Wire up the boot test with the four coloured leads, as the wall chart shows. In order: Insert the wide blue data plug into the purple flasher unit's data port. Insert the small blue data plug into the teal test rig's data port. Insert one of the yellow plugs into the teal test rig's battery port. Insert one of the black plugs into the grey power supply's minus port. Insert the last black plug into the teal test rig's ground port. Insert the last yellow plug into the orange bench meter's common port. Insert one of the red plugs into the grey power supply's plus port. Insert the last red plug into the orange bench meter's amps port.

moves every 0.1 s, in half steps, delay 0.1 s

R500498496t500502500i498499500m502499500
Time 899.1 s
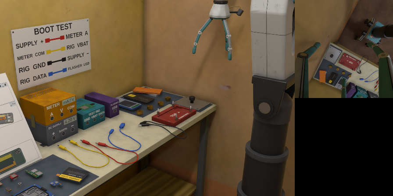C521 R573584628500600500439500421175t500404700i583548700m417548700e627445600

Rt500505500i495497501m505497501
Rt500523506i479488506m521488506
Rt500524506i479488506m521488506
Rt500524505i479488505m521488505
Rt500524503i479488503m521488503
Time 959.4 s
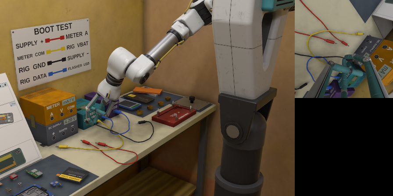C521 R449639560462590523424456548034t500553654i507505700m494505700e552533581

R456552496500512498500
R466534508
R476520509
R486506507
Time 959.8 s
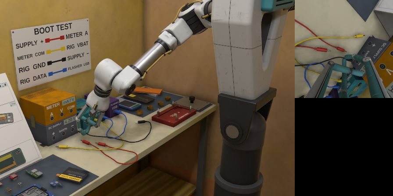C521 R442648560465590525427457553034t500553654i507505700m494505700e542540574

hold
hold
hold
hold
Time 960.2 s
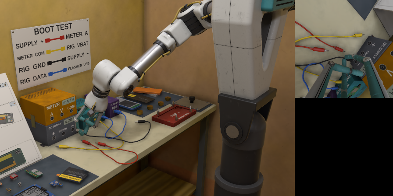C521 R441649561465590525427457553034t500553654i507505700m494505700e541541573

hold
R502500496
hold
hold
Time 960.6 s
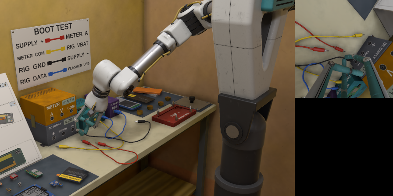C521 R441649561465590525427457553034t500553654i507505700m494505700e541541573

R502498498
hold
hold
R500496498
R498496500
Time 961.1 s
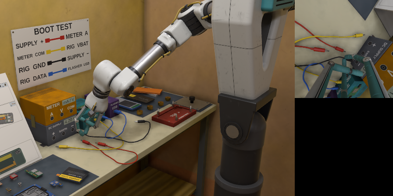C521 R441649561465590525427457553034t500553654i507505700m494505700e542541573

R494496502
R490498505
R486498507
R486498507e488494495
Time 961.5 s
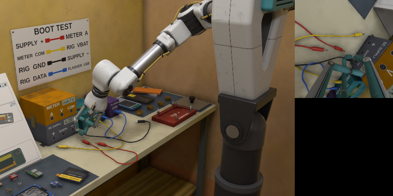C521 R440649562465590525427457553034t500553654i507505700m494505700e541541573

R486498507
R486496507
R490496507
R492496504
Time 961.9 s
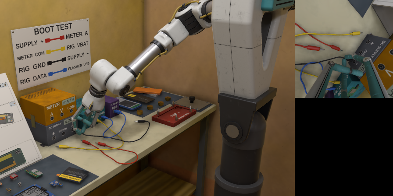C521 R437649563465590525427457553034t500553654i507505700m494505700e539540572

hold
hold
hold
R496498502
R494498502
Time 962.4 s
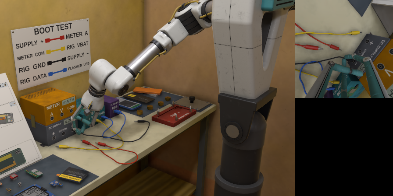C521 R437649564465590525427457553033t500553654i507505700m494504700e539540572

R490498505502500502500
R488498507506500508500
R487498511511500515500
R487500511517500521500
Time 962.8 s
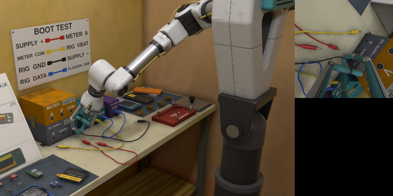C521 R436649564463589526428455552032t500553654i507503699m494503699e538541572

R487498511521500527500
R485496511522502529500
R485494511519500527500e522534497
R485494511515500521500i495506500m504506500
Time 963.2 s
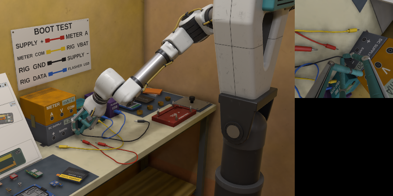C521 R434649565452580535435440547033t500553654i507497698m494496698e542547571

Ri491512500m507513500
Rm507514501
R490494509i492513501m507514502
R494494506i492513501m507514502
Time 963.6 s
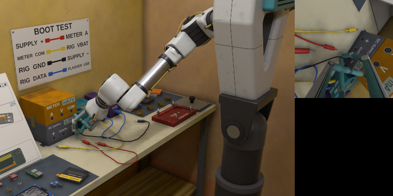C521 R434649566447576538439435544035t500553654i507495697m492494697e544550571

R498496504i492513501
R500498502
R502500500
R502500500
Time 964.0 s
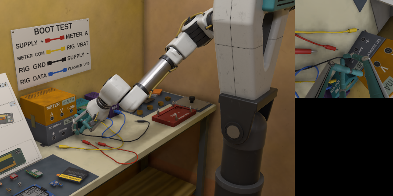C521 R435649565446575538439434544033t500553654i507499699m492499699e545551571

hold
R498498502
hold
hold
R494494504502502502500
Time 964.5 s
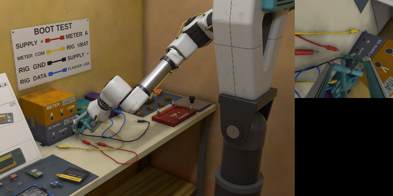C521 R435650565446575539439434544033t500553654i507503700m492502700e546551571

R492494506502502504500
R489490511504500506500
R483488513504500506500
R479486517506500508500
R477486515506500508500
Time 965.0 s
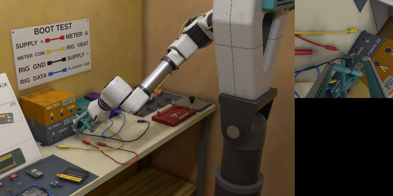C521 R435649565445573540441432543033t500553654i507502699m492501700e546552571

R479486517
R481486517504502506500
hold
hold
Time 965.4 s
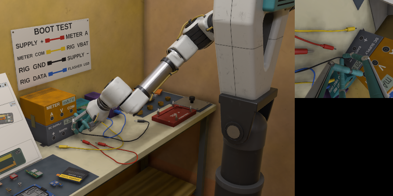C521 R433648566443571541442430542034t500553654i507496698m492495698e546553570

hold
R489492511
R492496506
R498498502e502500500
R504502498e502500502
